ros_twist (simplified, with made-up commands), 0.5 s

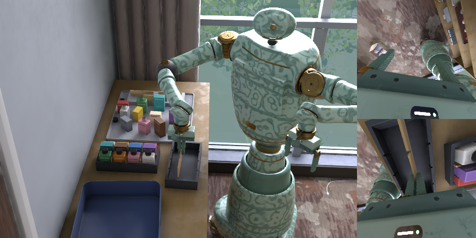R 486 -91 95, 0 -1 -100, 68 -73 1, 4. L 284 358 217, 0 0 -100, 0 -100 0, 110. Base. Camera 1517 1092 1352, -54 -62 -57, -76 65 0

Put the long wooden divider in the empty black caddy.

right_twist: {linear: {x: 0.001, y: 0.004, z: -0.007}, angular: {x: 0.05, y: -0.05, z: 0.00}}
right_gripper: {position: 0.000}
left_twist: {linear: {x: 0.000, y: 0.000, z: 0.000}, angular: {x: 0.00, y: 0.00, z: 0.00}}
left_gripper: {position: 0.110}
cmd_vel: {linear: {x: 0.000, y: 0.000}, angular: {z: 0.000}}
